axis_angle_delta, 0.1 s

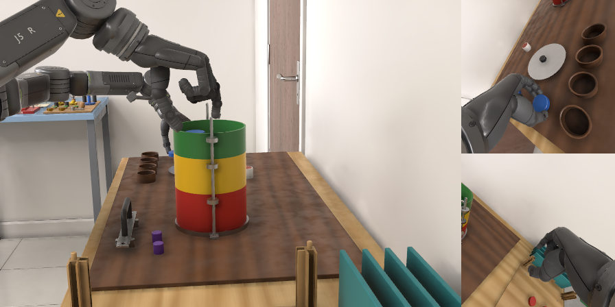R 522 -302 301, 25 4 -97, 95 17 26, 28, tips 15 17 124, 15 77 126, 7 44 74, -10 40 66, -22 39 59. L 485 584 40, 0 0 -100, -71 70 0, 37, tips 15 -21 125, 24 -72 126, 6 -73 125, -10 -40 61, -21 -40 55. Base. Camera 494 -1175 456, 9 97 -24, 100 -9 -2

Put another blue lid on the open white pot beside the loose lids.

right position: 0.0 0.0 0.0; gripper: 2.8; thumb: 0.0 0.0 0.0; middle: 0.0 0.0 0.0; ring: 0.0 0.0 0.0; little: 0.0 0.0 0.0
left position: 0.3 0.1 2.4; rotation: 0.02 -0.03 1.00 7.3; gripper: 2.1; thumb: 0.1 -1.4 -0.3; index: -0.1 0.7 -0.1; middle: 0.0 0.6 -0.1; ring: 0.0 -0.1 -0.3; little: 0.0 -0.1 -0.2
base: 0.0 0.0 0.0
